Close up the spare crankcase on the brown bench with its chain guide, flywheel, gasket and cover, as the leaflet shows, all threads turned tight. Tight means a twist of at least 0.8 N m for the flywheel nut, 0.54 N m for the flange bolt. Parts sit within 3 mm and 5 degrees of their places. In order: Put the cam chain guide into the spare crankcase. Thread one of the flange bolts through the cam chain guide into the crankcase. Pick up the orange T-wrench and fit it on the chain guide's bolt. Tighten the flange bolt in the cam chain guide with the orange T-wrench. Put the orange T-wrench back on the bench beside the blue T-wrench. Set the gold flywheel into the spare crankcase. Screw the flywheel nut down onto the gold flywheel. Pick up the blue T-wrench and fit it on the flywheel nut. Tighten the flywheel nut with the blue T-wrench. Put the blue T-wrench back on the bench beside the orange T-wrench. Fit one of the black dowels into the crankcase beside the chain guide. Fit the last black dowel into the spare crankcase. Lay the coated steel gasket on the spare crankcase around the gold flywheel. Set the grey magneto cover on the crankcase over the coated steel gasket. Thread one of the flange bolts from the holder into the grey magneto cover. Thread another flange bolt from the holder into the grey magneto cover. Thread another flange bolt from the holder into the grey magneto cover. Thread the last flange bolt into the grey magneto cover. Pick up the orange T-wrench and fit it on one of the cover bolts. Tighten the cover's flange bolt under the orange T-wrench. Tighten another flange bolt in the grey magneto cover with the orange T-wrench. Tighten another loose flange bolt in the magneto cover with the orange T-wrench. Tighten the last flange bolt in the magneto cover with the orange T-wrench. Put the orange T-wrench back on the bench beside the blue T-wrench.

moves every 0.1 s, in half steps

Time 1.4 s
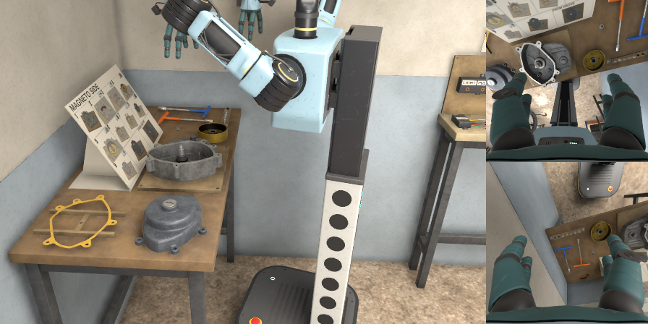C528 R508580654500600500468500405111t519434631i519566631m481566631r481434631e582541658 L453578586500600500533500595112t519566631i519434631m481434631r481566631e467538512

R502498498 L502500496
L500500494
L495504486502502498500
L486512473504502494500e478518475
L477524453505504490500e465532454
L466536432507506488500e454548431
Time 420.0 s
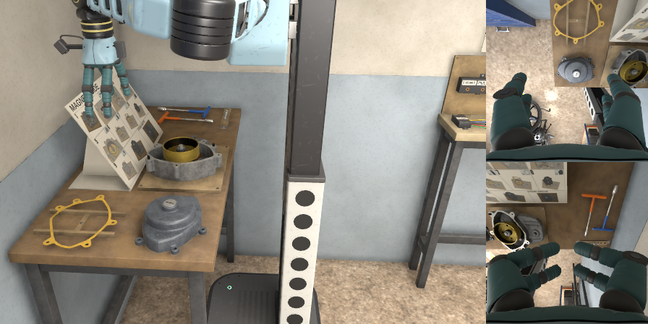C528 R438577624501600500506500600016t519484609i519516609m481516609r481484609e501532668 L428577466501600500506500600112t518566631i519434631m481434631r481566631e485528414

L504500499500504500500
L487510495499524496500
R500500500 L465528491498548492500
L444558485498572488500
L435590483495586487500
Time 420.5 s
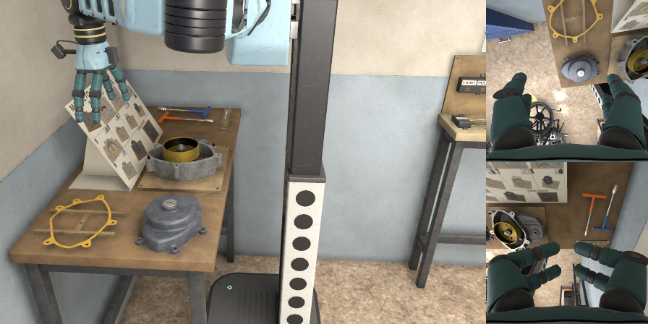C528 R439576624500600500506500600016t519484609i519516609m481516609r481484609e500532668 L424581464505600499528500596112t518566631i519434631m481434631r481566631e480526416

L430614480493594487500
L430630480492598489500
L430640480490600490500
L430646480486600493500e409532552
L431650482487596495500e414548557
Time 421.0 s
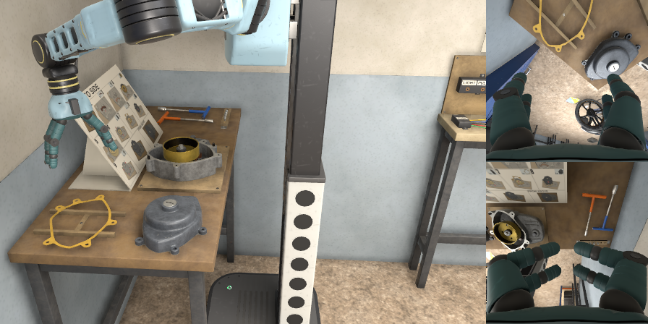C528 R439576624500600500506500600016t519484609i519516609m481516609r481484609e501532668 L409608460510599487583499555112t518566631i519434631m481434631r481566631e461526425

L435652483487590497500
L444646485488580501500
L454634487490568502500
L465618491493552504500e465566546
L478602492495536503500e476564540
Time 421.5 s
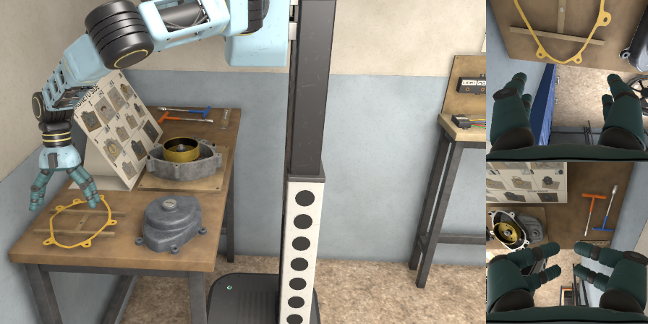C528 R439576624500600500506500600016t519484609i519516609m481516609r481484609e501532668 L397638457502597475600499503112t518566631i519434631m481434631r481566631e447538437

L489582496e484554532
L495562497
L498538498
hold
L500506500
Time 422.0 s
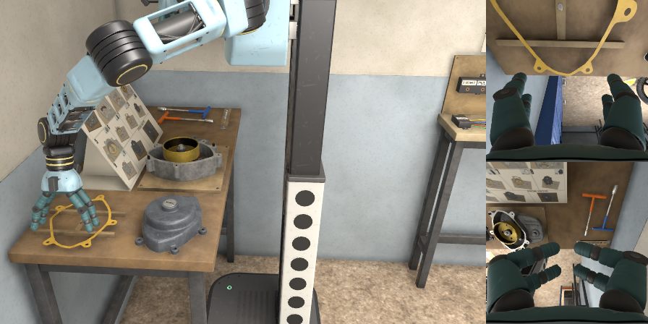C528 R439576624500600500506500600016t519484609i519516609m481516609r481484609e501532668 L395650456499596474600499495112t518566631i519434631m481434631r481566631e445546442

L502502500
hold
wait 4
L504498497
hold
hold
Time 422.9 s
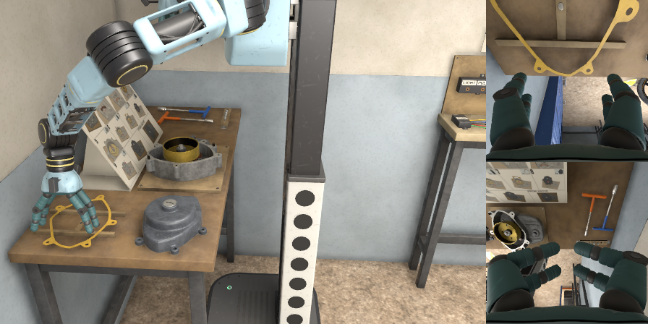C528 R439576624500600500506500600016t519484609i519516609m481516609r481484609e501532668 L395651456499596474600500495112t518566631i519434631m481434631r481566631e445546442

hold
L498522502
L495544503500502500500
L495556505
L495552503
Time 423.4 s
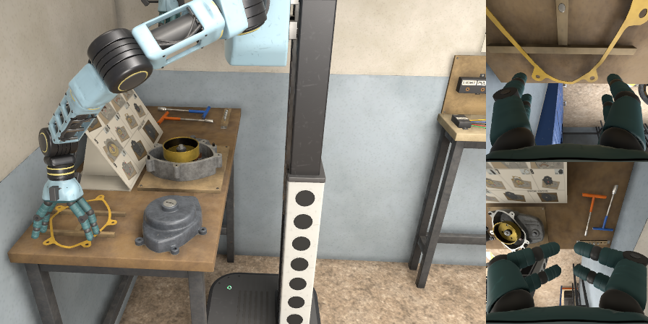C528 R439576624500600500506500600016t519484609i519516609m481516609r481484609e501532668 L394657456499596474600499494112t518566631i519434631m481434631r481566631e444550445

L498542502
L500532500
L502522500
L502516500
L502512500
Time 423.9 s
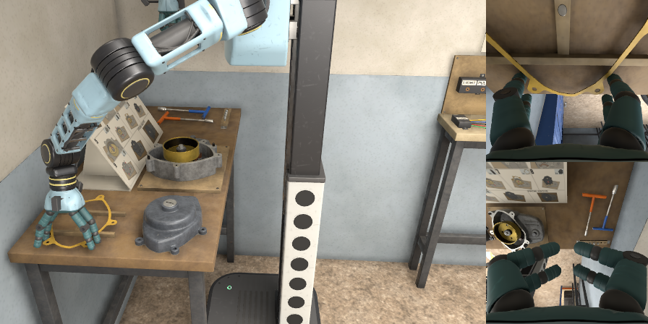C528 R439576624500600500506500600016t519484609i519516609m481516609r481484609e501532668 L393664457499596474600500494112t518566631i519434631m481434631r481566631e443555449

L502510500
hold
hold
hold
L502498500t501499501i500501500
L500492500t501494501i500506500m500505500r500495500
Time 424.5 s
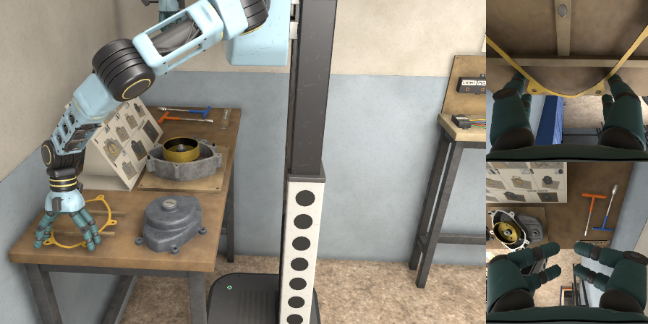C528 R439577624500600500506500600016t519484609i519516609m481516609r481484609e501532668 L393664457498597474600500494112t518566631i519433631m481434631r481566631e443556450

L500490502
L502492502
Lt500497500i500505500m500504500r500496500
Lt500497499i500505500m500504499r500496499
Lt500500499i500501500
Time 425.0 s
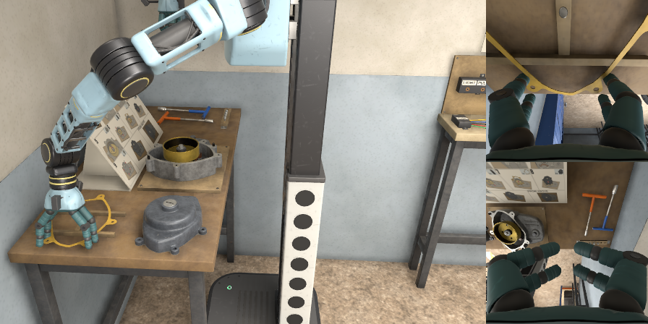C528 R439576624500600500506500600016t519484609i519516609m481516609r481484609e501532668 L393663457498596474600500494104t519560631i519440631m481441631r481559632e443555449

Lt500502500m500504500r500496500
Lm500505500r500495500
Lm500506500r500495500
Lm500505500r500495500
Lm500505500r500495500
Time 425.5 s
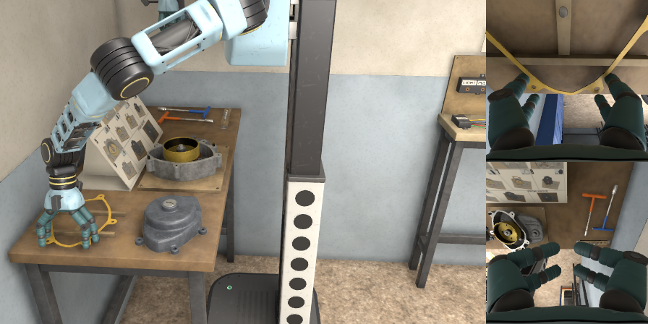C528 R439576624500600500506500600016t519484609i519516609m481516609r481484609e501532668 L393663457498596474600500494106t519562631i519440631m481448631r481553631e443555449

Lm500505500r500495500
Lm500505500r500495500
Lm500505500r500495500
Lm500505500r500495500
Lm500505500r500495500
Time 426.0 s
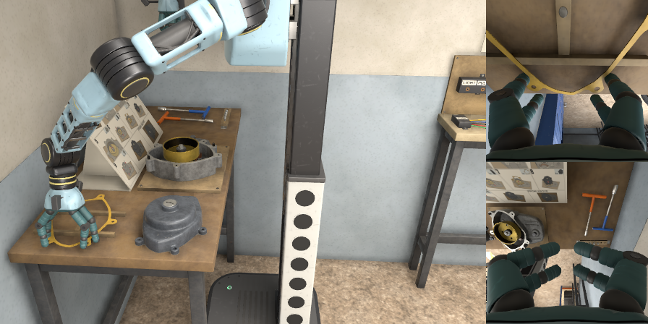C528 R439576624500600500506500600016t519484609i519516609m481516609r481484609e501532668 L393663457498596474600500494106t519562631i519440631m481454631r481546631e443555449

Lm500505500r500495500
Lm500505500r500495500
Lm500505500r500495500
Lm500505500r500495500
Lm500505500r500495500
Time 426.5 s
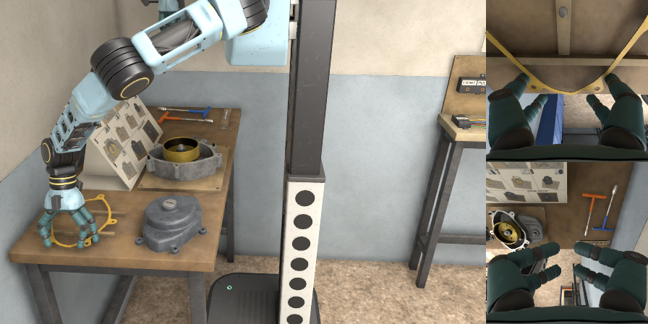C528 R439576624500600500506500600016t519484609i519516609m481516609r481484609e501532668 L393663457498596474600500494106t519562631i519440631m481461631r481539631e443555449

Lm500505500r500495500
Lm500505500r500495500
Lm500505500r500495500
Lm500505500r500495500
Lm500505500r500495500
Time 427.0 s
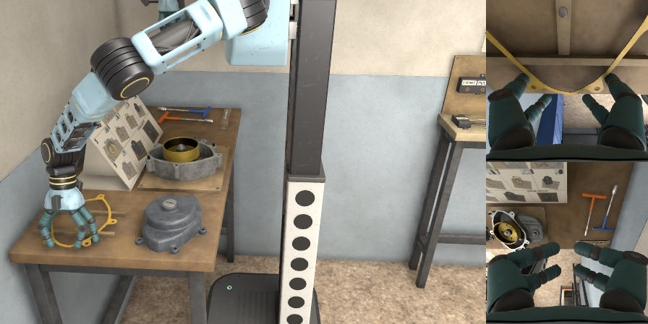C528 R439576624500600500506500600016t519484609i519516609m481516609r481484609e501532668 L393663457498596474600500494106t519562631i519440631m481468631r481532631e443555449

Lm500505500r500495500
Lm500505500r500495500
Lm500505500r500495500
Lm500505500r500495500
Lm500505500r500495500
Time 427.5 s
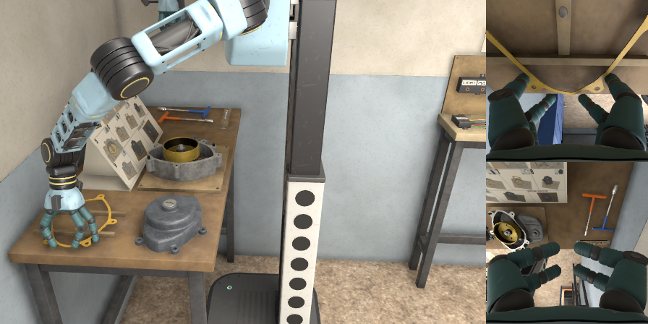C528 R439576624500600500506500600016t519484609i519516609m481516609r481484609e501532668 L393663457498596474600500494106t519562631i519440631m481475631r481526631e443555449

Lm500505500r500495500
Lm500505500r500495500
Lm500505500r500495500
Lm500505500r500495500
Lm500505500r500495500
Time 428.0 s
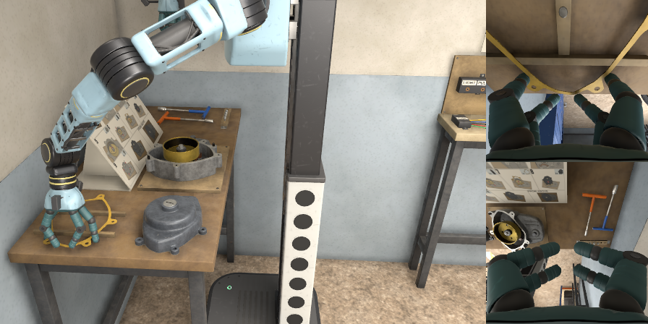C528 R439576624500600500506500600016t519484609i519516609m481516609r481484609e501532668 L393663457498596474600500494106t519562631i519440631m481482631r481518631e443555449

Lm500505500r500495500
Lm500505500r500495500
Lm500505500r500495500
Lm500505500r500495500
Lm500505500r500497500
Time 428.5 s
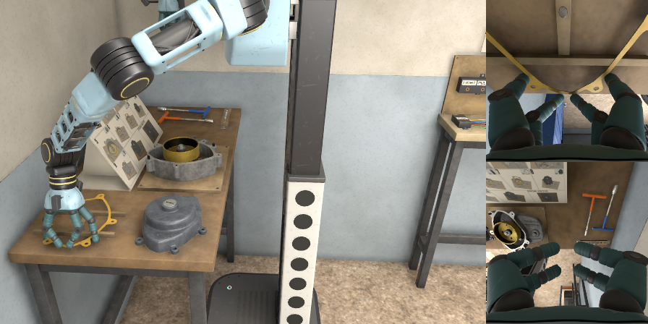C528 R439576624500600500506500600016t519484609i519516609m481516609r481484609e501532668 L393663457498596474600500494106t519562631i519440631m481488631r481513631e443555449

Lm500505500r500500499
Lm500505500r500501499
Lt500499500i500503501m500501499r500497499
Lt500492502i500514503m500509495r500487495
Lt500485503i500525503m500517490r500478490
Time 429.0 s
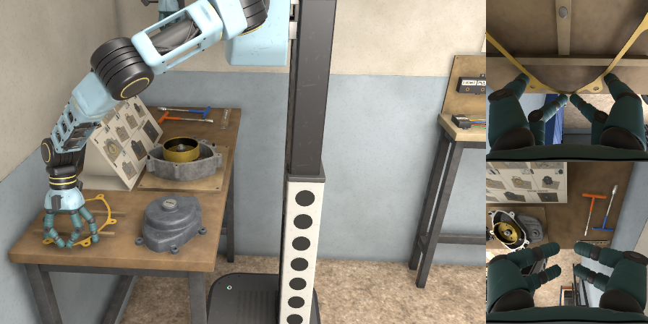C528 R439576624500600500506500600016t519484609i519516609m481516609r481484609e501532668 L393663457498596474600500494103t519560632i519441631m481495630r481511631e443555449

Lt500481503i500532502m500521487r500475486
Lr500478488
Lt500481502m500521488r500478488
Lt500482502
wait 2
L502498498
L502494498
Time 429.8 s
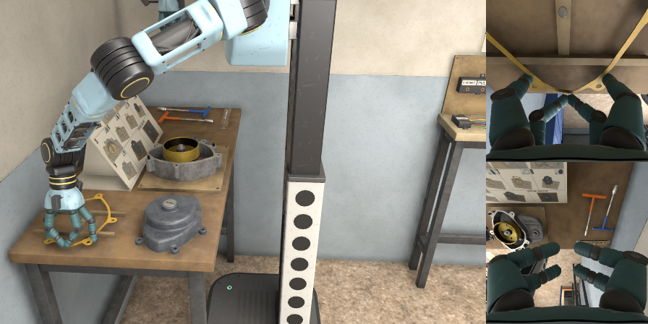C528 R439576624500600500506500600016t519484609i519516609m481516609r481484609e501532668 L393663457498597474600500494096t519557632i519445632m481496629r481507630e443555449

L502492500
L502488500
L502482500
L502472500
L502466500
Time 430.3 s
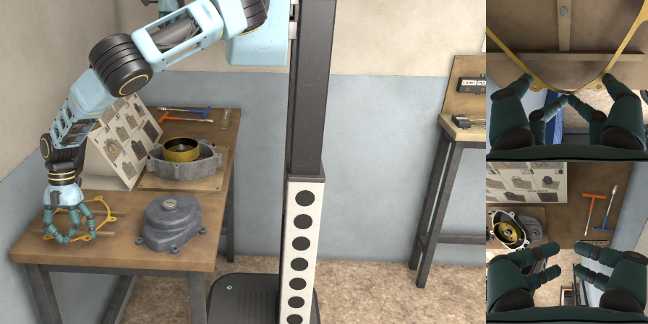C528 R439576624500600500506500600016t519484609i519516609m481516609r481484609e501532668 L393659457498596474600500494096t519557632i519445632m481496629r481507630e443553447

L502466500
L502474500
L502484500
hold
L502496498
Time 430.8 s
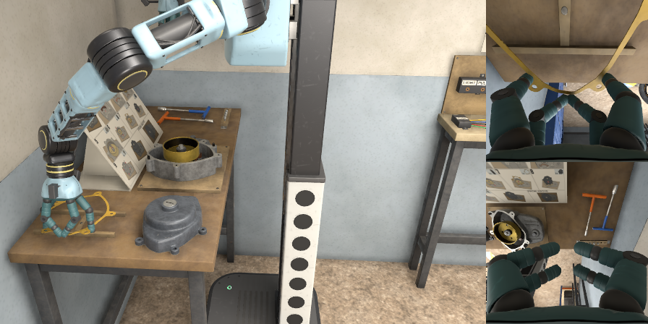C528 R439576624500600500506500600016t519484609i519516609m481516609r481484609e501532668 L393655457498596474600500494096t519557632i519445632m481496629r481507630e444550445

hold
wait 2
L514476507500490500500
L526454517500478500500
L538446527500460500500
L545454531500446500500
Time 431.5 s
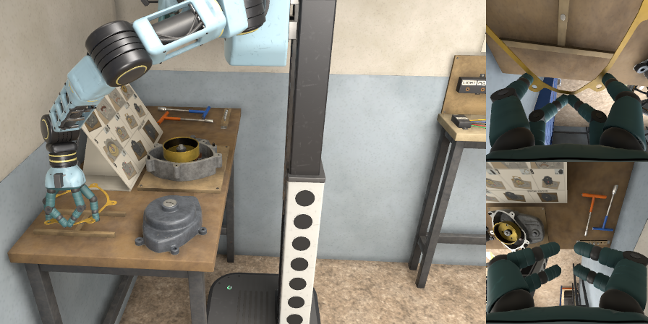C528 R439576624500600500506500600016t519484609i519516609m481516609r481484609e501532668 L396649459501596473600500504096t519557632i519445632m481496629r481507630e445546442

L546464535500438500500
L546470535500434500500
L547476537502434498500
L547478539502432498500
L545480540500432498500
